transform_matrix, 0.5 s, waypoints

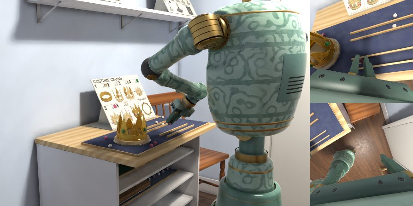R 351 -448 370, 0 0 -100, 0 -100 0, 110. L 435 29 82, 62 27 -74, -6 -92 -39, 14. Base. Camera -686 1143 438, 73 -66 -17, -67 -74 0
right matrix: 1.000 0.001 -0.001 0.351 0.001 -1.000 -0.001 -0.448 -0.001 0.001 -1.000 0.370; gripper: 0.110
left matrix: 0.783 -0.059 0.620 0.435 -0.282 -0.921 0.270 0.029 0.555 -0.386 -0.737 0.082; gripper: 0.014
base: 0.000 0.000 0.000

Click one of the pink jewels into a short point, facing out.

right matrix: 1.000 0.001 0.000 0.351 0.001 -1.000 -0.001 -0.448 0.000 0.001 -1.000 0.370
left matrix: 0.610 -0.613 0.502 0.424 -0.792 -0.443 0.422 0.066 -0.037 -0.654 -0.755 0.100; gripper: 0.000
